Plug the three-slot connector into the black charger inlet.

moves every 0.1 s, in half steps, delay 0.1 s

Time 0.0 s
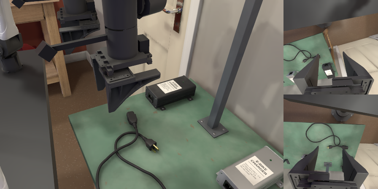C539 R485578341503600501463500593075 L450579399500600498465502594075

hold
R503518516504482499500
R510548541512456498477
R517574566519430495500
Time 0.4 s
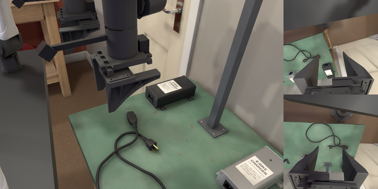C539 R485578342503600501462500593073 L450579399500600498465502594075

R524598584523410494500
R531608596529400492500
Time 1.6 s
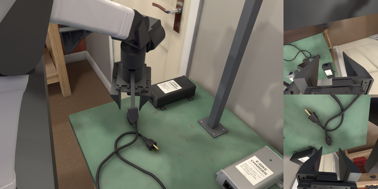C539 R497612373492593537400493495052 L450579399500600498465502594075

R533518553526454487500
hold
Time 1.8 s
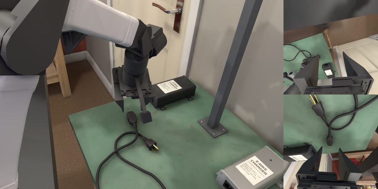C539 R499616376488591540402496479052 L450579399500600498465502594075

hold
hold
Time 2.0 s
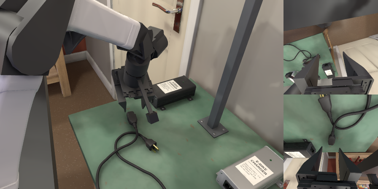C539 R500616378487590542404499473052 L450579399500600498465502594075

hold
hold
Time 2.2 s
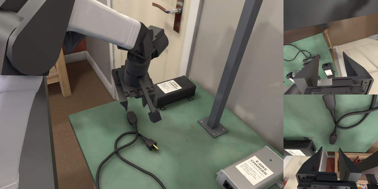C539 R500616378487589543404500471052 L450579399500600498465502594075

hold
hold
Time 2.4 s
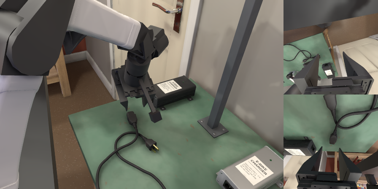C539 R500616378487589543404500471052 L450579399500600498465502594075

R489538506499502506500
R469572497494506512500
R464594493491508515500
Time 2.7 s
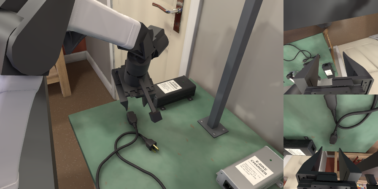C539 R500616379488589544404501471052 L450579399500600498465502594075

R461608487
R466602489490506513500
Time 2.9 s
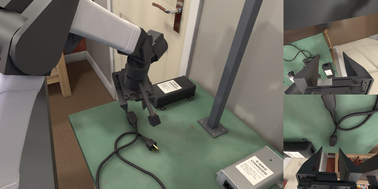C539 R498623377485590541404497473052 L450579399500600498465502594075

R479578499
R491552508
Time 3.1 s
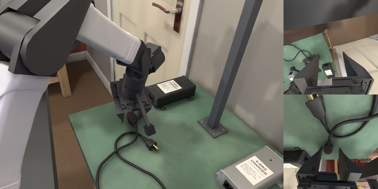C539 R496629376483591539404493474052 L450579399500600498465502594075

hold
hold
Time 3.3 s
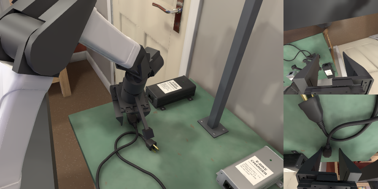C539 R496630376484591539404493475052 L450579399500600498465502594075

hold
hold
R496526508501500502460
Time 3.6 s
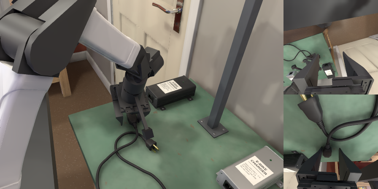C539 R496630376484591539403493475052 L450579399500600498465502594075

R496526508501500502460
R490526503500500503463
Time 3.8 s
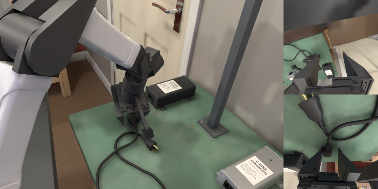C539 R496630377485590540403495475028 L450579399500600498465502594075

hold
hold
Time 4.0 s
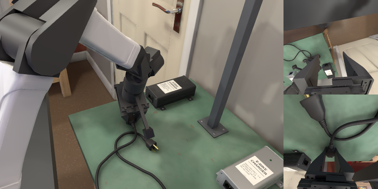C539 R496630378485590541403495475027 L450579399500600498465502594075

R489524499
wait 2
R494502505500524503500
R500484513502550499500
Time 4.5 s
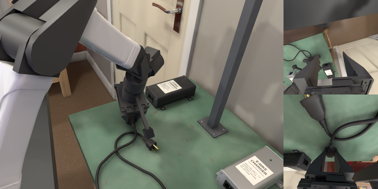C539 R496630378485590541403495476027 L450579399500600498465502594075

R506472523505574496500
R509466534507588492500
